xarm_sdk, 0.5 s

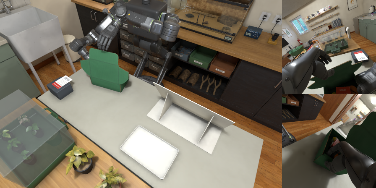R 511 -119 865, -3 14 -99, -16 98 14, 3, tips 15 35 123, 25 53 125, 6 53 124, -10 40 58, -21 40 53. L 541 -8 1111, 35 -25 -90, -93 -17 -31, 26, tips 15 -26 125, 21 -67 125, 4 -67 126, -13 -68 122, -28 -69 109. Base. Camera 1176 644 1660, -58 -34 -75, -52 86 1
right.set_servo_cartesian([510.6, -119.3, 864.9, 171.9, -0.2, -170.8])
right.set_gripper_position(31)
right.move_thumb(14.8, 34.5, 123.0)
right.move_index(25.0, 52.7, 124.9)
right.move_middle(5.5, 53.4, 124.3)
right.move_ring(-9.5, 40.2, 58.3)
right.move_little(-21.2, 40.0, 52.8)
left.set_servo_cartesian([540.5, -8.2, 1110.9, -160.8, -16.9, -85.4])
left.set_gripper_position(229)
left.move_thumb(14.9, -26.4, 124.5)
left.move_index(21.2, -67.3, 125.2)
left.move_middle(4.0, -67.3, 125.5)
left.move_ring(-12.6, -68.1, 121.7)
left.move_little(-27.7, -69.3, 109.4)
base.move(0.0, 0.0, 0.0)

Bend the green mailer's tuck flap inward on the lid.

right.set_servo_cartesian([509.6, -118.6, 866.7, 171.9, -0.2, -170.7])
right.set_gripper_position(0)
right.move_thumb(19.1, 63.5, 109.8)
right.move_index(19.9, 36.1, 116.8)
right.move_middle(5.0, 38.8, 116.0)
right.move_ring(-10.5, 41.7, 56.8)
right.move_little(-21.0, 40.6, 51.9)
left.set_servo_cartesian([540.6, -7.2, 1111.8, -160.8, -16.8, -85.4])
left.set_gripper_position(230)
left.move_thumb(15.0, -26.4, 124.8)
left.move_index(21.2, -66.9, 125.7)
left.move_middle(4.0, -66.9, 125.5)
left.move_ring(-12.6, -68.0, 121.6)
left.move_little(-27.8, -69.8, 109.4)
base.move(-0.2, 0.1, 0.0)
